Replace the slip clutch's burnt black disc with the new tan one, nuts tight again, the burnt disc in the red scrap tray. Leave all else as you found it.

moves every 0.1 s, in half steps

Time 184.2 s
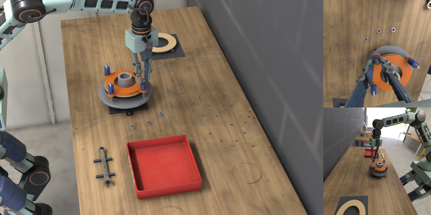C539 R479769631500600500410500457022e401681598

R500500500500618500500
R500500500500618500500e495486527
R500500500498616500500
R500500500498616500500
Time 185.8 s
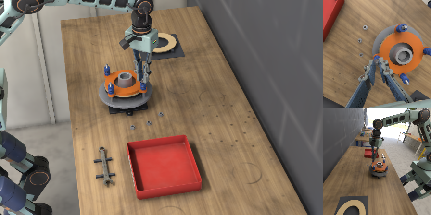C539 R479769632500600500407500537012e399678606

R500498500502384500500e507512468
R500498500502382500500
R500498500502382500500
R500498500502382500500e509518468
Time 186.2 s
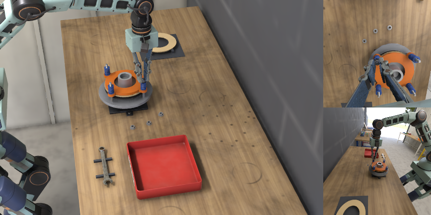C539 R479769631500600500413500451012e400680600

R500498500502384500500
R500498502502384500500
R500498502502384500500e509522472
R500498502502382500500
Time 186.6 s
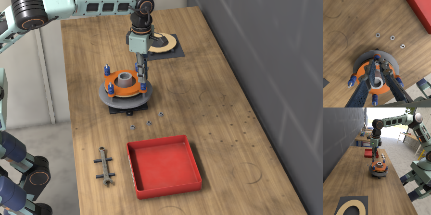C539 R479769631500600500483500401012e402685593

R500498502502382500500e511526470
R500498502502384498500
R500498502502384498500e510526474
R500498502502382500500
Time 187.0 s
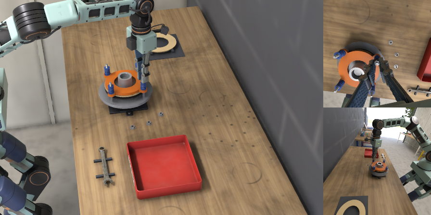C539 R479769631500600500566500425012e404690587

R500498502502382500500
R500498502502380498500e512528478
R500498502500382498500
R500498502500384500500e513530481
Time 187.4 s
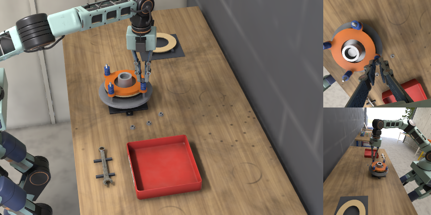C539 R479769631500600499600500505012e407696583

R500496502502384500500
R502496502502384500500e511530484
R500498502502382498500
R500498502502390498510
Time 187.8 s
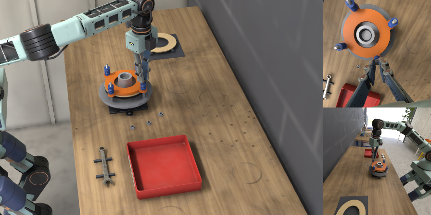C539 R479769631500600500559500580013e409702579

R500498502502432500509e507518495
R500498502500476500500
hold
R500500500
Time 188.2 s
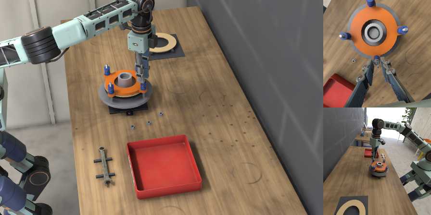C539 R479768632500600500542500591022e410704578

hold
hold
hold
R500500500500550500500
R500500500500600500500e492478510
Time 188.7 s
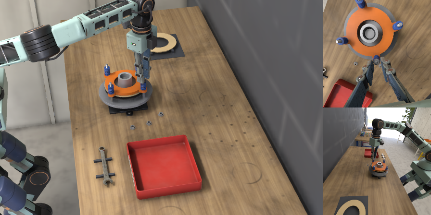C539 R479768631500600500564500577022e409703579

R498500500500616502500
R500500500500616502500e490474514
R500500500500618500500
R500500500500616500500e491472516
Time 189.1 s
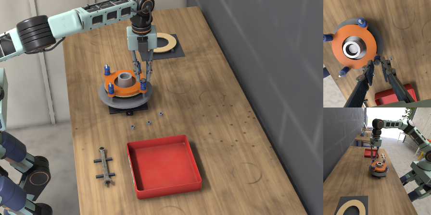C539 R479769631500600500600500498022e407697582

R500500500500618502500
R500500500500616502500e491474520
R500500500498618500500
R500500500498616500500e490474522
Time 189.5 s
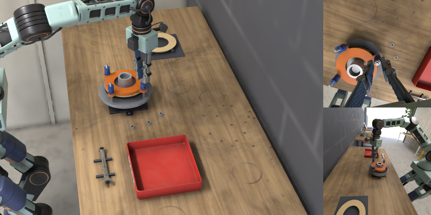C539 R479769632500600500561500421022e405691587

R500500500500616500500
R500500498500616500500
R498500500500616502500e490480524
R500500500500618502500
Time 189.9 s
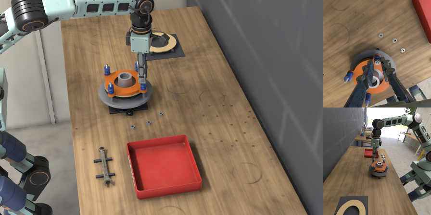C539 R479769632500600500477500403022e402685592

R502500500500618500500e492480526
R500498500498618500500
R498500500498616500500e492482526
R500500500500616500500
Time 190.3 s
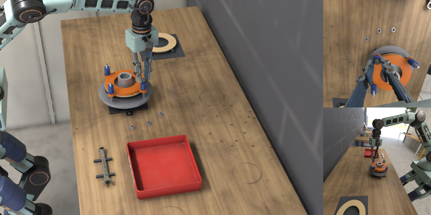C539 R479768632500600500410500456022e401681598

R500502498500618500500
R500500500498618500500e493486528
R500500500498618500500
R500500500500616500500
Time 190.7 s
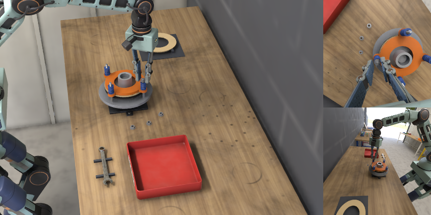C539 R479769631500600500410500544022e399678604

R500500500500616500500e494490525
R500500500498608500500
R500500498498568500500
R500498500500524500487
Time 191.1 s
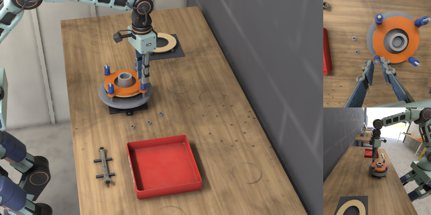C539 R479768632500600500453500588022e398676610

hold
hold
hold
R500500500500492500500
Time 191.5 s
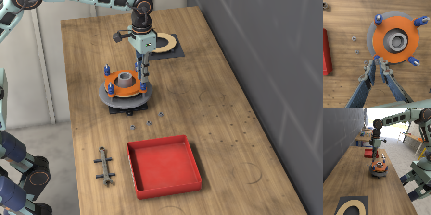C539 R479768632500600500453500588013e398676609

R500500500500452500495
R500500500500410500504e504508477
R500500500500392500500
R500500500502390500500
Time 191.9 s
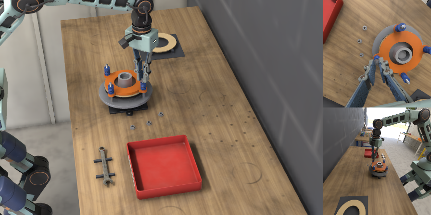C539 R479768632500600499409500541012e399677606

R500500500502390500500e507512468
R500500500502388500500
R500500500502388500500
R500500500502390500500e507518472
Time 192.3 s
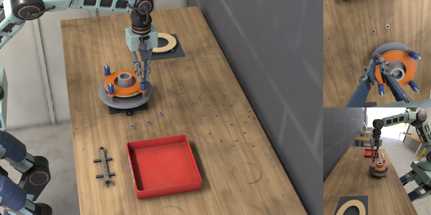C539 R479768631500600500409500458012e400680600

R500500502502388500500
R500500502502388500500e511520470
R500500502500388500500
R500500502502388500500
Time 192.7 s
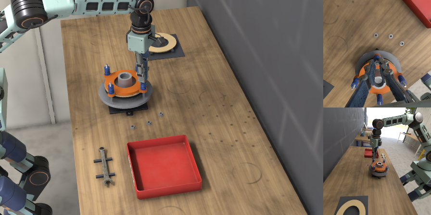C539 R479768631500600499471500404012e402684594

R500498502502388500500e509524472
R500498502502388500500
R500498502502388500500e512526474
R500498502502388500500
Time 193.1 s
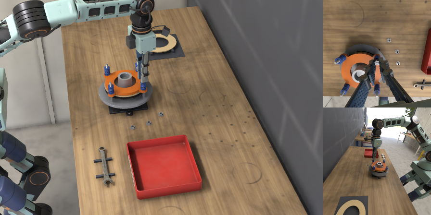C539 R479768631500600500553500415012e404689588

R500498502502390498500e510524478
R500498502502388498500
R500498502502386500500e513530479
R500498502500386500500
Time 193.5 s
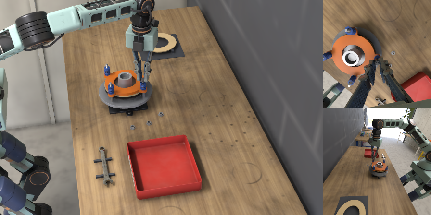C539 R479768631500600500599500484012e406695584

R500498502500390498500e511528482
R500500502502388498500
R502502500502388500500
R502500502500396500500e508526488
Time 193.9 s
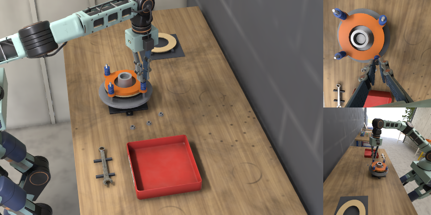C539 R479768631499600500578500563012e408700580

R500500502500436498500
R500500502500478498500
hold
hold
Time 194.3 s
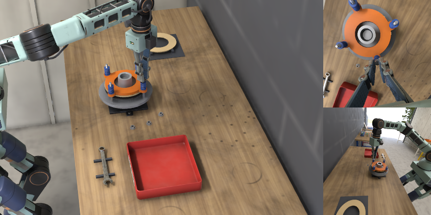C539 R479768631500600500564500577012e409702579

R502488500500500500490
R502478500
R500476500
R497480496500506500500
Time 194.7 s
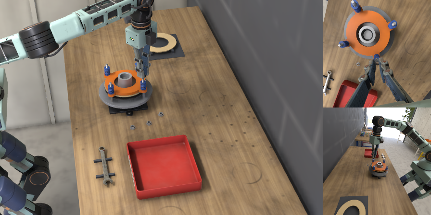C539 R479764631500600500564500577012e409701580

R485484482500534502500
R471488464500562502500e465476472
R459494452500580500500e451470462
R456498447500588500500e443462465
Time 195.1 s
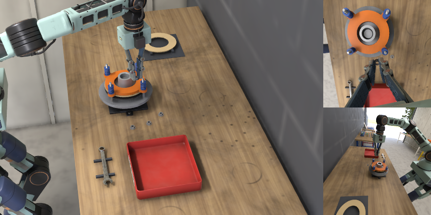C539 R472762623501600500593499537012e401696575

R456498449500590502500e441458474
R456498449500590502500e442458480
R454500449500590502500e438458485
R454500449500592502500e437458491
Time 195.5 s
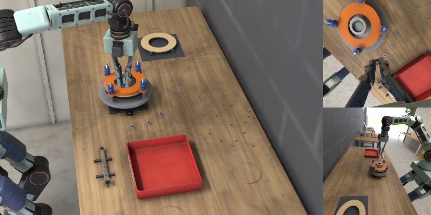C539 R463762612501600500595499470012e388686570

R461508452500590502500
R466520457500590502500
R474542470500588502500
R482564481500586502500e490488510
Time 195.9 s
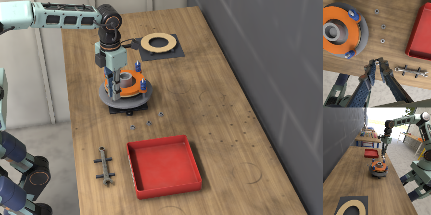C539 R456769604500600500555500416012e377678571

R492588491500584500500e512500508
R498602498500584500500e526506512
R498602502500578500500e535512512
R498592502500566500500e534516510
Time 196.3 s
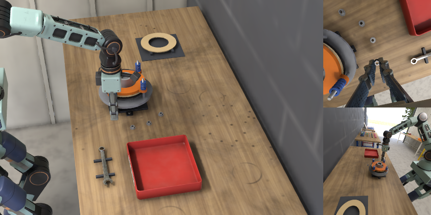C539 R455790603499600500497500400012e383680574

R498566500500540500500
R500538500
R500520500
R500512500
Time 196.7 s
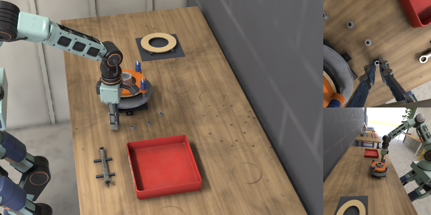C539 R455799603500600500486500401012e387682574

hold
R500500500500500500513
hold
hold
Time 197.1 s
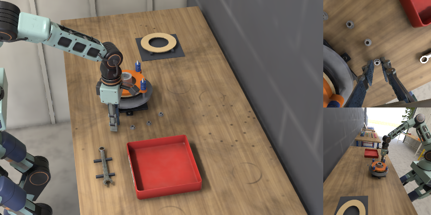C539 R455799603500600500486500401025e387683574

hold
R500500500
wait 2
R500480500
R500456500
